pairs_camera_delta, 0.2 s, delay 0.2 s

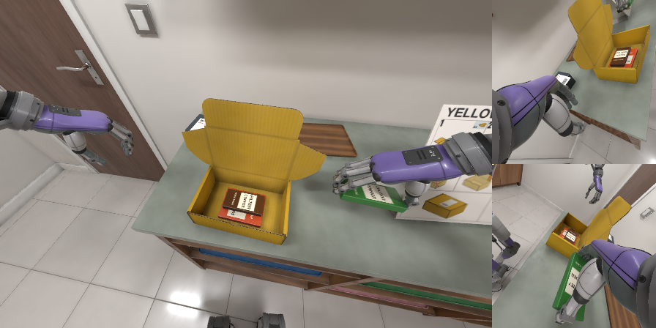R 264 70 350, 0 64 77, -95 -23 19, 96, tips 15 -19 119, 21 113 120, 4 112 122, -13 113 118. L -320 -21 399, 0 64 77, -76 49 -41, 39, tips 15 -20 124, 21 -74 125, 4 -74 125, -13 -75 122. Base. Head 0 50. Camera 1314, 0 -64 -77

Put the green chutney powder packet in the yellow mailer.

R: position x=-99 y=+6 z=+6 rotation rx=-0.5 ry=-2.2 rz=-2.6 thumb thumb_x=+0 thumb_y=+22 thumb_z=+5 index index_x=-1 index_y=-19 index_z=+5 middle middle_x=+0 middle_y=-9 middle_z=+2 ring ring_x=+0 ring_y=-3 ring_z=+1 | L: position x=+0 y=-1 z=+0 rotation rx=+0.1 ry=+0.0 rz=+0.0 grip=+1 thumb thumb_x=+0 thumb_y=+0 thumb_z=+0 middle middle_x=+0 middle_y=+1 middle_z=+0 ring ring_x=+0 ring_y=+0 ring_z=+0 | base forward=+0 left=+0 turn_left=+0.0
